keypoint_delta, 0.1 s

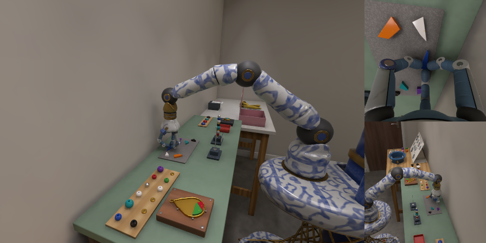R -54 389 751, 0 100 0, -71 0 71, 11, tips 0 -15 133, 10 7 132, -11 7 132. Base. Camera 405, 0 32 95, 100 -1 0

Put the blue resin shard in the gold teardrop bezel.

R502483497488501510503500494t500503498i500496499m502499499 B500500500
